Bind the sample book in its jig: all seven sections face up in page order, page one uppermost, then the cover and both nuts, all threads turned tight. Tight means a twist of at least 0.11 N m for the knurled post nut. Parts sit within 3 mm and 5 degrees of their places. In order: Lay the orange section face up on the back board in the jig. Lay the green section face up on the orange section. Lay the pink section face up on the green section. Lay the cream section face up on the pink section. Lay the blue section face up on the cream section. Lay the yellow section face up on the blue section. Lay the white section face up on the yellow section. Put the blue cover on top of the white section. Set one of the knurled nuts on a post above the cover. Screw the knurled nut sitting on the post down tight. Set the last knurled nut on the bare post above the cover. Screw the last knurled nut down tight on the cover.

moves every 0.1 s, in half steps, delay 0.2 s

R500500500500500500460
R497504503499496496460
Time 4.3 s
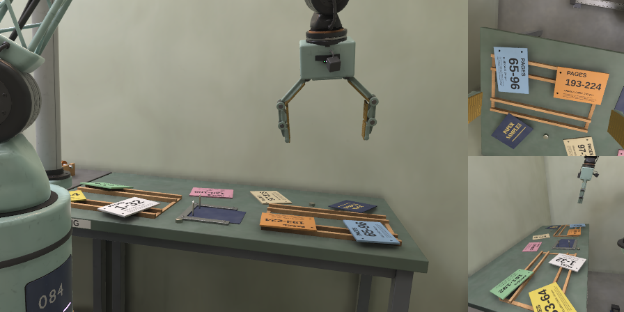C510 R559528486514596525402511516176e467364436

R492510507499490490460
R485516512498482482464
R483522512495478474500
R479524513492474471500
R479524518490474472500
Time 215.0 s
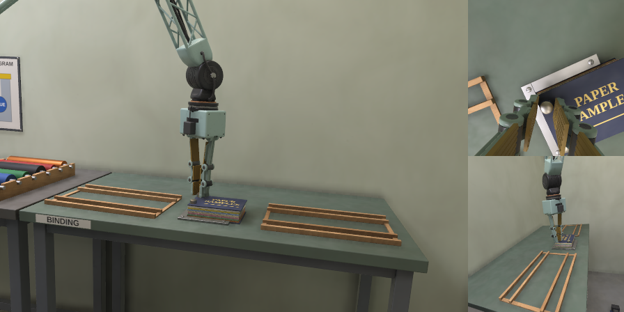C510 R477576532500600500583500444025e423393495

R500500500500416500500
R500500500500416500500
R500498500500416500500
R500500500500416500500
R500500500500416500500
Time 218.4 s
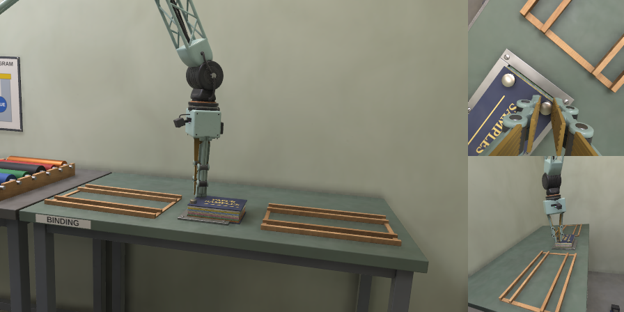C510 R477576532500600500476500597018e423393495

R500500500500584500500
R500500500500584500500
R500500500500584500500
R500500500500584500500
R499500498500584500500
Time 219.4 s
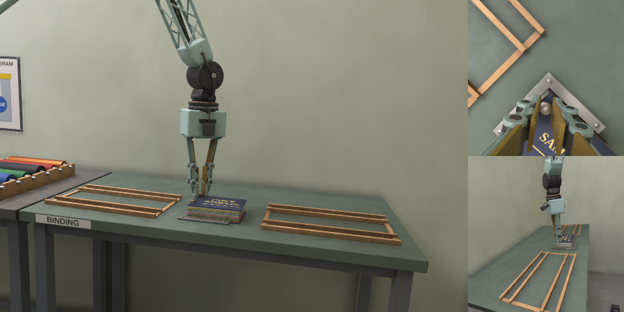C510 R477576532500600500596500528018e423393495

R500500500500584500500
R500500500500584500500
R500500500500584500500
R500500500500584500500
R500500500500584500500
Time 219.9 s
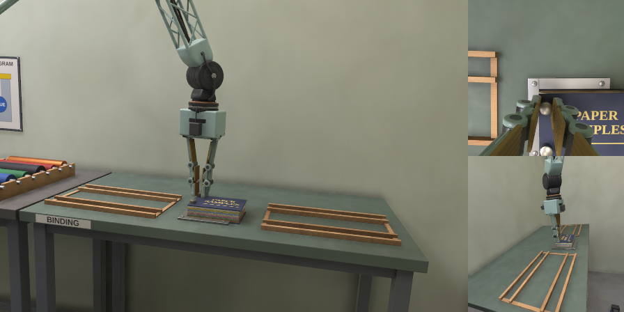C510 R477576532500600500589500454018e423393495

R500498500500584500500
R498498501500584500500
R498498501500586500500
R498498501500584500500
R498498501500584500500
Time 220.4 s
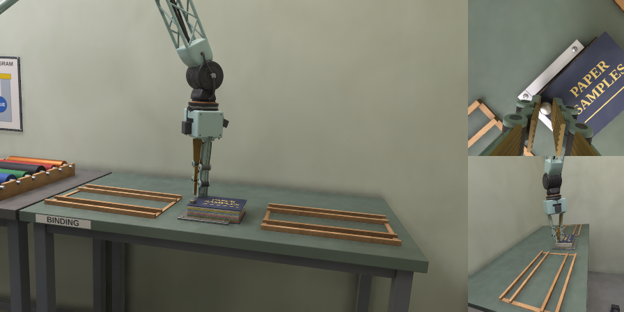C510 R478576532500600500531500405018e423393495

R498498501500584500500
R499498503501584502500
R499498503501584502500
R499498503501584502500
R498498501500584500500
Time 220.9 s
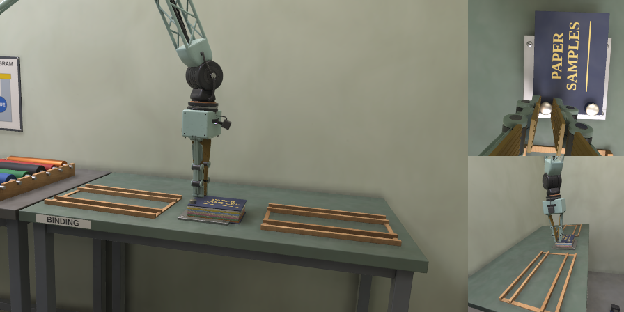C510 R478576532500600500457500410018e423394495

R498498501500584500500
R499498503500584500500
R499498503500584500500
R499498503500584500500
R498498501502584499500
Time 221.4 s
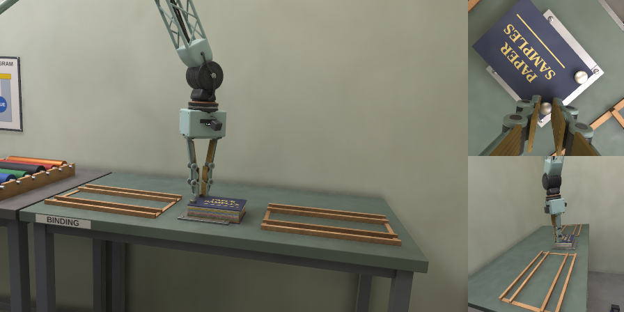C510 R477576532500600500406500465018e423394495

R500498500502584499500
R500498500500584500500
R501498502500584500500
R501498502500584500500
R501498502502572499500
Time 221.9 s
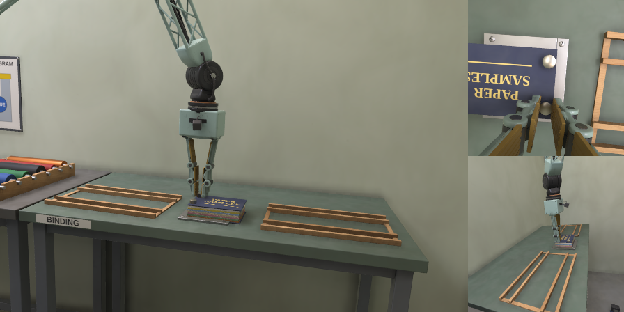C510 R477576532500600500408500540018e423393495

R501498502500540500500
R500498500500512500500
hold
hold
hold
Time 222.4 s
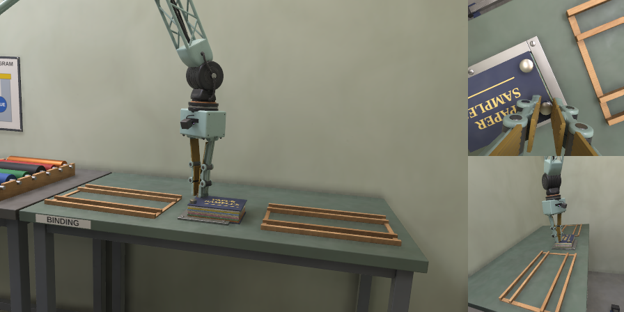C510 R477576532500600500426500568018e423394495

hold
hold
R501496502
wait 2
R500498500502500499510
R500498500502500499507
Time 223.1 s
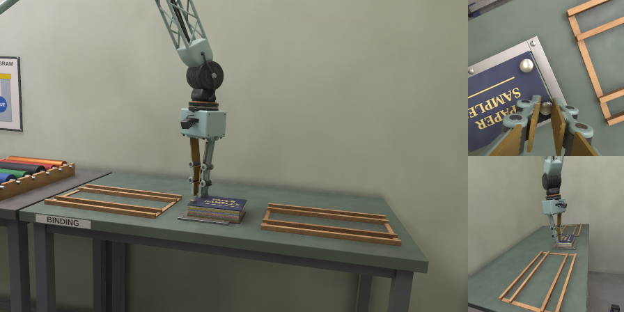C510 R477576532500600500426500568018e423394495

hold
hold
R500500500500498500500
R500500500500474500500
R500500500500442500500
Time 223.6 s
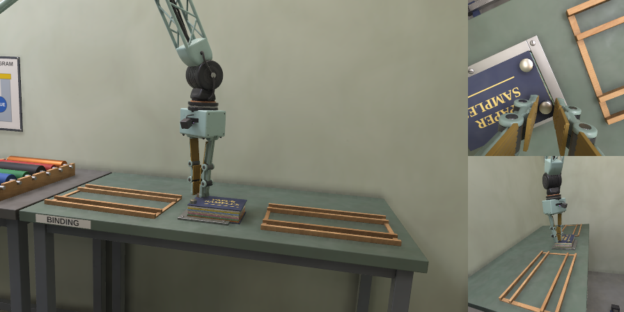C510 R477576532500600500426500567025e422393495

R500500500500420500500
R500500500500416500500
R500500500500416500500
R500500500500418500500
R500500500500418500500
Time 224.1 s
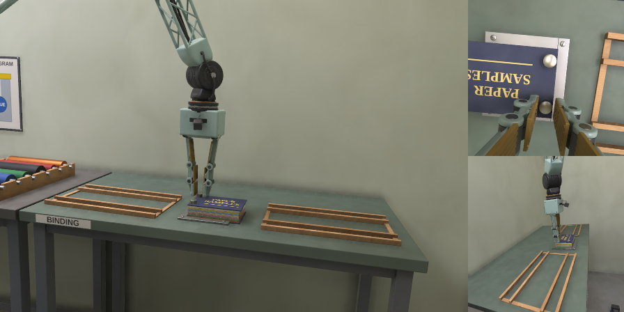C510 R477576532500600500400500508025e422393495

R500500500500416500500
R500500500500416500500
R500500500500416500500
R500500500500418500500
R500500500500418500500
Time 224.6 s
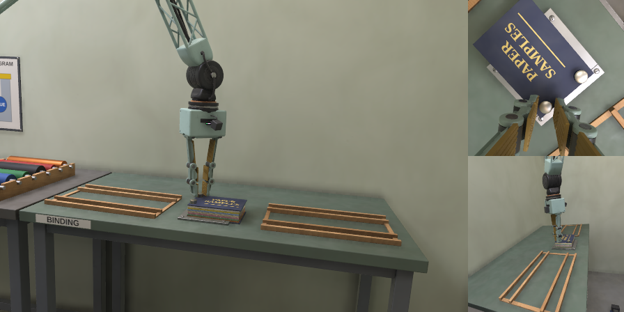C510 R477576532500600500422500437025e423393495

R500500500500418500500
R500500500500416500500
R500500500500416500500
R500500500500418500500
R500500500500418500500
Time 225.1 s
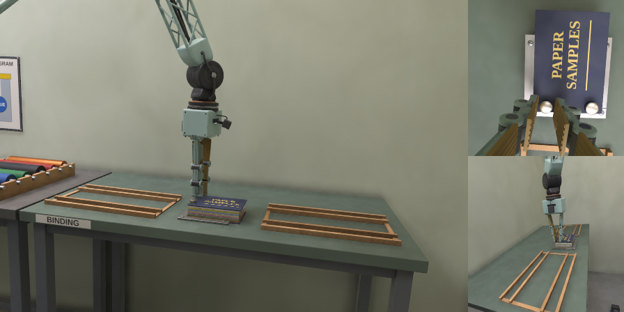C510 R477576532500600500486500401025e423393495

R500500500500418500500
R500500500500416500500
R500500500500416500500
R500500500500418500500
R500500500500418500500
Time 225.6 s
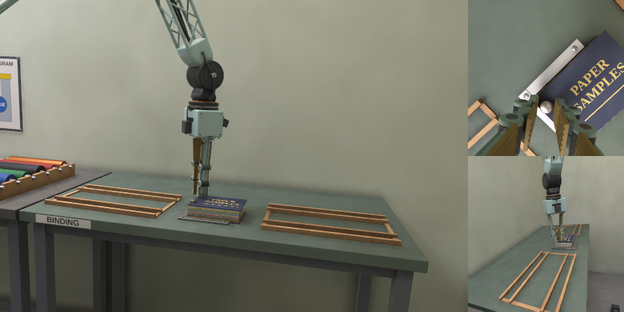C510 R477576532500600500558500419025e423393495

R500500500500416500500
R500500500500416500500
R500500500500418500500
R500500500500418500500
R500500500502416499500
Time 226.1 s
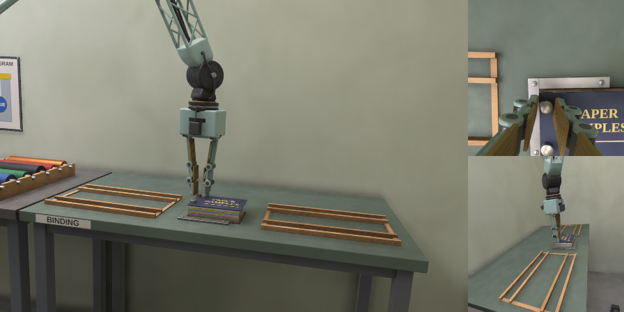C510 R477576532500600500598500481025e423393495

R500500500502416499500
R500500500500418500500
R500500500500418500500
R500500500500418500500
R499500498500416500500
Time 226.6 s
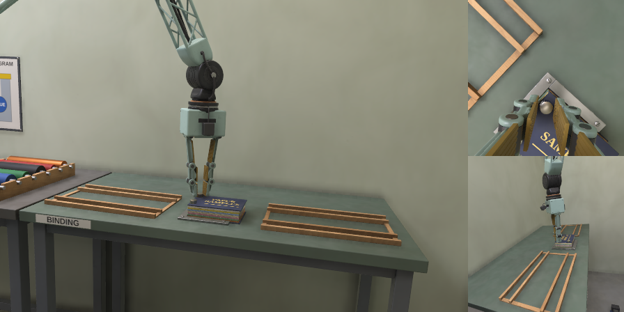C510 R477576532500600500585500553025e422393495

R500500500500416500500
R500500500500422500500
R500500500500450500500
hold
hold
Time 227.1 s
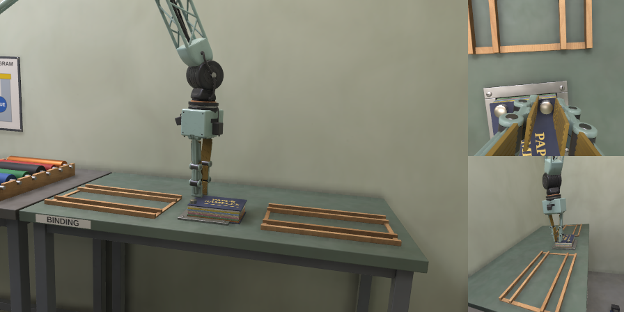C510 R477576532500600500533500594025e423393495

hold
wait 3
R500502500
hold
hold
hold
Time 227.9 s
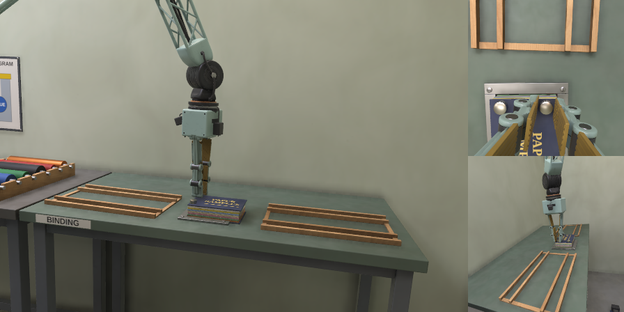C510 R477576532500600500533500595025e423393495

R500500500500500500487
hold
hold
hold
R500500500500506500500
R500500500500534500500
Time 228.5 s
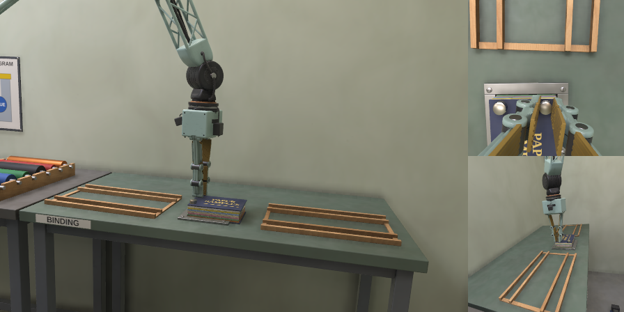C510 R477576532500600500533500595018e423393495

R500500500500564500490
R500500500500580500500
R500500500500582500500
R500500500500582500500
R500500500500582500500
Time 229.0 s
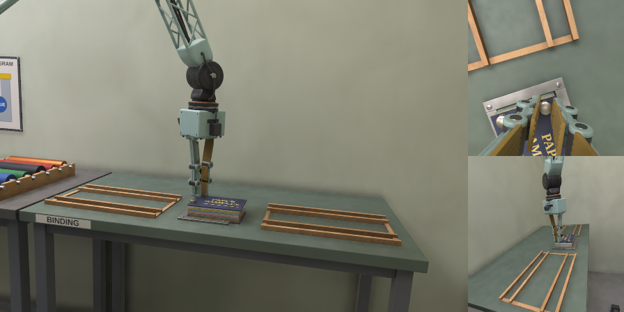C510 R477576532500600500571500570018e423393495

R500500500500582500500
R500498500500584500500
R500498500500584500500
R500498500500582500500
R500498500500582500500
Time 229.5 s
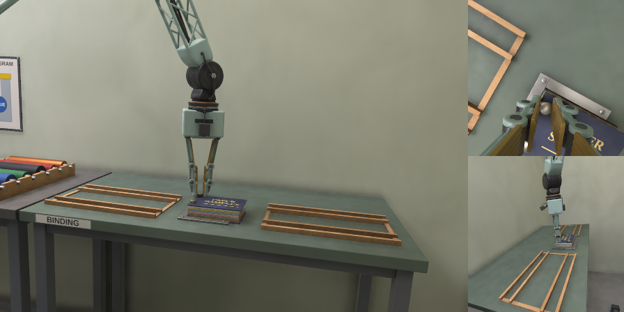C510 R477576532500600500600500502018e423393495

R500498500500584500500
R500498500500584500500
R500498500500582500500
R500498500500582500500
R500498500500584500500
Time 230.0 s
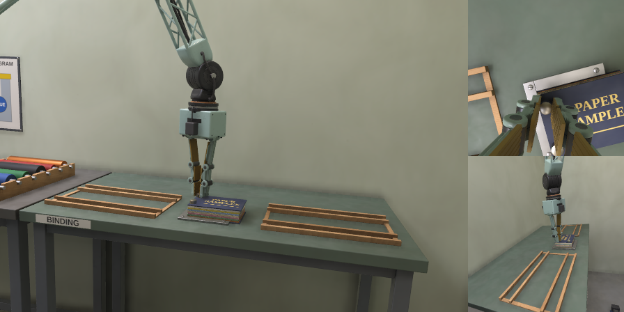C510 R478576532500600500575500433018e423393495

R500498500500584500500
R498498501500584500500
R498498501500582500500
R498498501500582500500
R500498500501584502500
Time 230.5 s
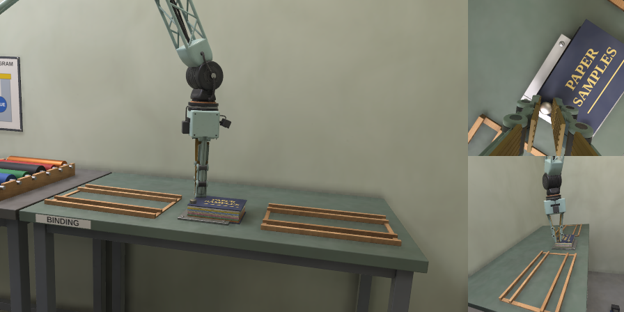C510 R478576532500600500509500400018e422393495

R500498500501584502500
R500498500500584500500
R498498501500584500500
R498498501500584500500
R498498501500584500500
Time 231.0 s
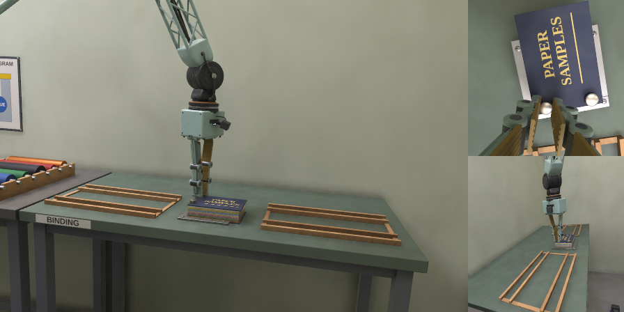C510 R478576532500600500438500421018e423393495

R498498501500584500500
R498498501500584500500
R500498500503584501500
R500498500500584500500
R499498498500584500500
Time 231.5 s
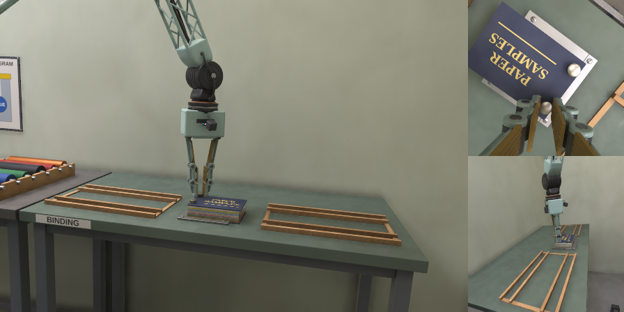C510 R477576532500600500401500485019e423393495

R500500500500584500500
R500500500500582500500
R498500501500574500500
R498500501500544500500
R500500500500516500500
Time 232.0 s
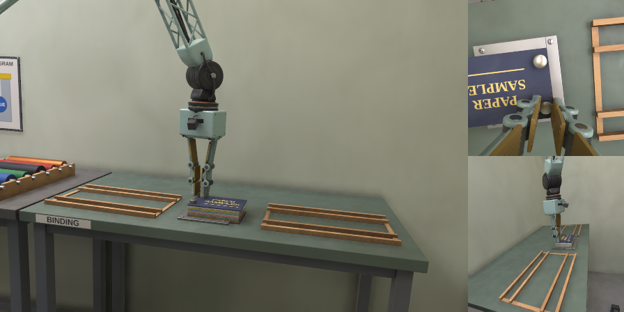C510 R478576532500600500417500556018e423393495

hold
hold
R500500500500500500524
hold
hold
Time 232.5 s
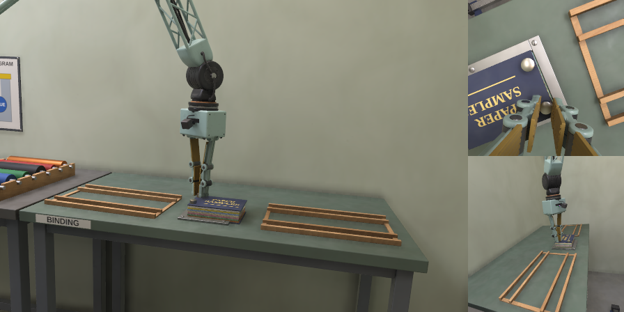C510 R478576532500600500425500566018e423394495

hold
hold
hold
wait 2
R497474499500500500514
R495448498
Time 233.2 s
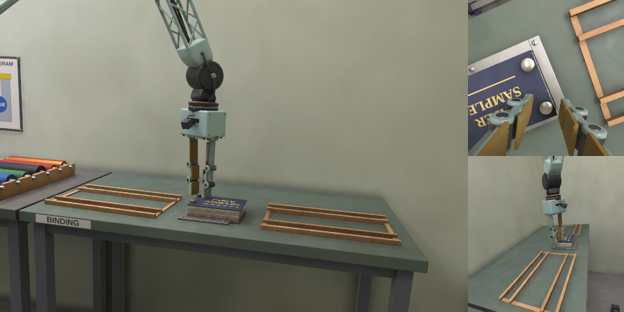C510 R478576532500600500425500566042e423394495

R484422491
R472414480
R454414469
R441422459
R442436461
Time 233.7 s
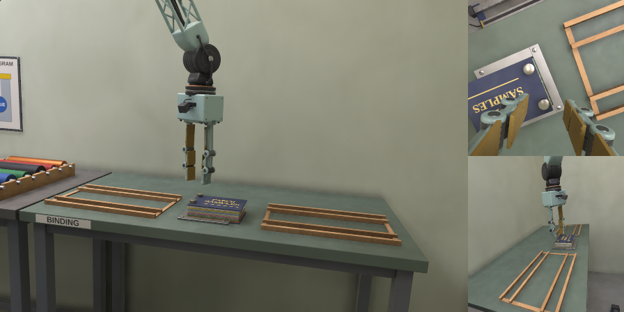C510 R473560529501600500425501566056e410380487

R447444463
R459456472
R469468479
R483484489
hold
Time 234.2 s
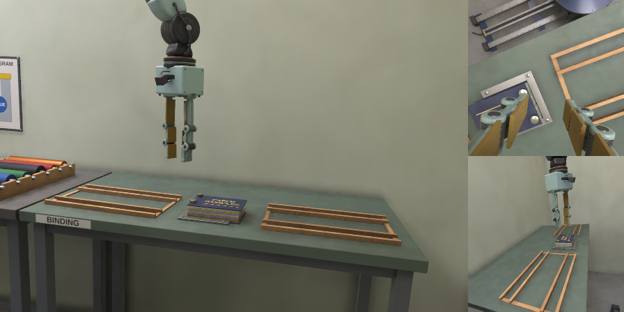C510 R460545520502600501425501566056e396369477

hold
hold
hold
hold
hold
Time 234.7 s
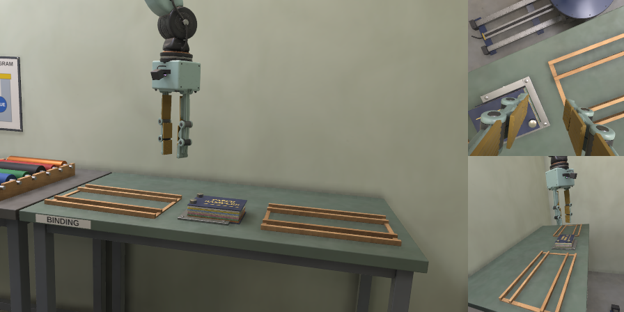C510 R459543519500600500425500566056e395369477

hold
hold
hold
hold
hold
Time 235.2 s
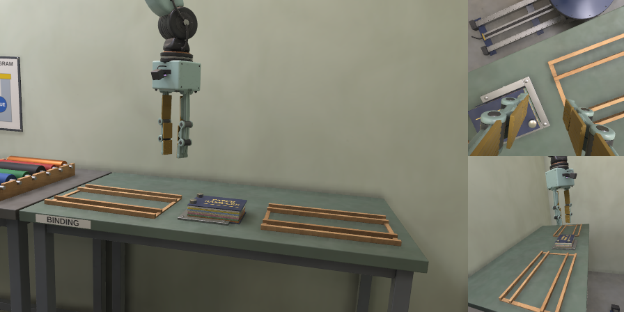C510 R459543519500600500425500566056e395369477

hold
hold
